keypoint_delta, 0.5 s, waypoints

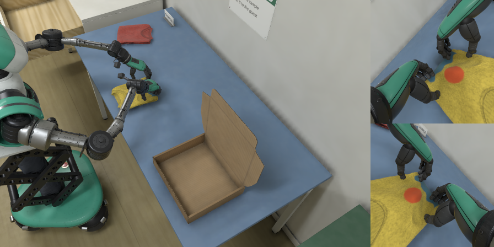R -175 1155 1059, -6 99 9, 55 -4 84, 44, tips 15 17 124, 21 76 125, 4 77 125, -12 76 121, -28 79 109. L -221 1156 1163, 4 99 -10, -100 4 -5, 44, tips 15 -18 124, 21 -76 126, 4 -76 125, -12 -77 122, -27 -79 109. Base. Camera 1194, 1 80 60, 100 -1 0

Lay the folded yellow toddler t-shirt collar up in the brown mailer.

R500506500497499497502499504t500499500i500500500m500500500r500500500l500500500 L501505500496500501505499501t500501500i500500500m500500501r500500500l499500500
